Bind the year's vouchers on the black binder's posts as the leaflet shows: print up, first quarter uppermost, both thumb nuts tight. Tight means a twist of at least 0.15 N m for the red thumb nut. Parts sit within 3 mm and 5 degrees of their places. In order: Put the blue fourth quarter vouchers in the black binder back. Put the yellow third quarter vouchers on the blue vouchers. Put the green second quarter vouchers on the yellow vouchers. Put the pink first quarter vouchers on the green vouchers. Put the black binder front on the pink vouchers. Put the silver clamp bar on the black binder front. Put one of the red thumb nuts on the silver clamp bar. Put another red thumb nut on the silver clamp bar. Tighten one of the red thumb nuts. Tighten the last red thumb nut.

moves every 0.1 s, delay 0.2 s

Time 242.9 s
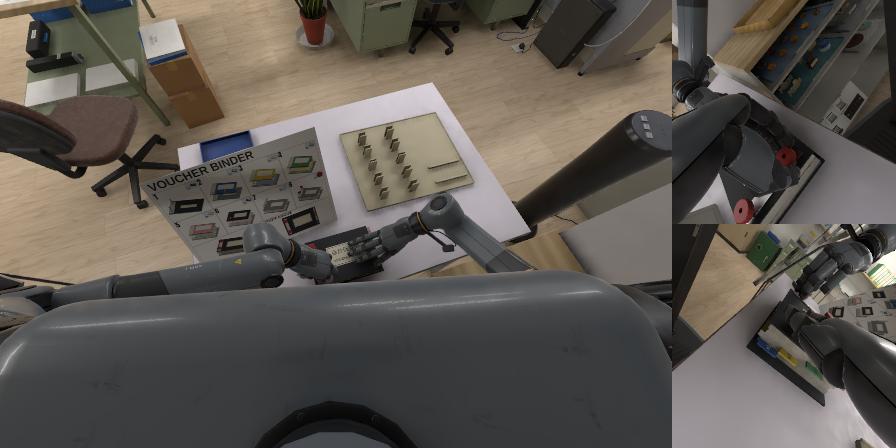C568 R537695306476597494408476470028t558603574i533642597m506653602r478645597e594610252 L489679285500600499400500507023t517472623i525433625m506432625r487460566e393597252 E496568

L501500501500529500500t501489497i499509498m500508498r500500498e506492540
L501501502500549500500t502480493i499513497m500513496r500500497
L501501503499557500500t502476490i499513496m500514494
L502500504499559500500t502476490i499512496r500500497
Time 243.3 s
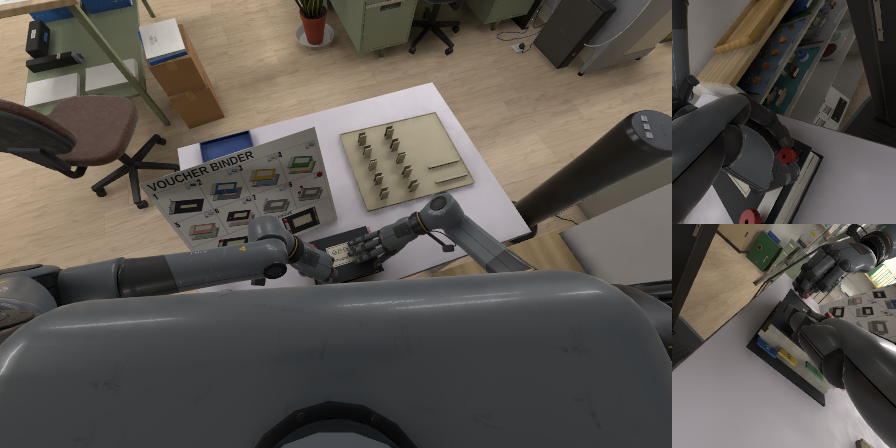C568 R537695306477597494408476470028t558603574i533643597m506652602r478645597e594610252 L489679285500600501407500536017t517468623i525435624m506434624r487459566e394595259 E496568

L503499503499559500500t502478491r500500497
L503499502499559500500i499511497m500512495
L504499501499559500500t501480492i499510497r500500497
L504499501499560500500t501481493i499509497m500511496
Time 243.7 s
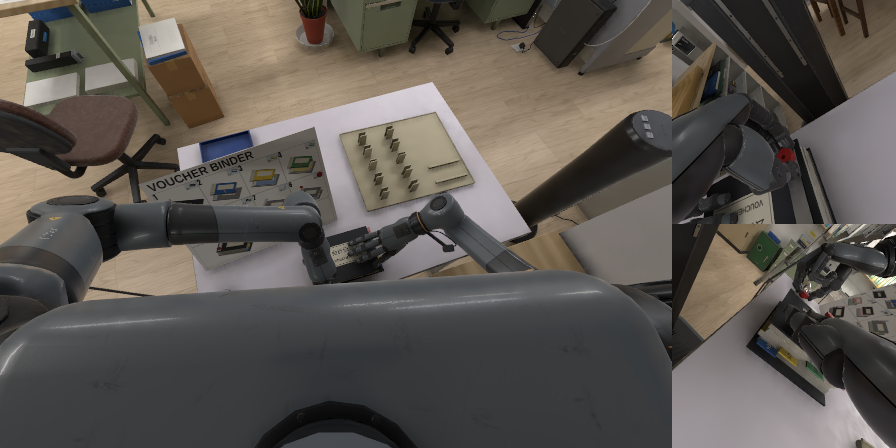C568 R537695306477597494408476470028t558603574i533643596m506653601r478645597e594610252 L489679285500600501468499595015t518467622i525437624m506435624r487459562e408592283 E496568

Rm499477519 L504500500500560500500t500482493i499508497m500510496r500499497
L503500499500559500500t500483494i499508498m500509497
Rm499476520 L503500498500559500500t500484495i499507498r500499498
L503500498500559500500t500484494r500499498
